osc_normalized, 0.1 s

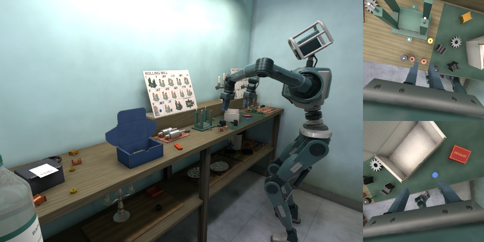R 407 -70 131, 16 -8 -98, -32 -95 2, 76. L 506 221 151, 17 -6 -98, -31 -95 0, 26. Base. Camera 149 1582 449, 44 -86 -27, -89 -45 0

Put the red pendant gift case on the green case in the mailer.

[0.000, 0.000, 0.000, 0.000, 0.000, 0.000, -0.37, 0.000, 0.000, 0.000, 0.000, 0.000, 0.000, 0.53, -0.013, -0.052, 0.000]
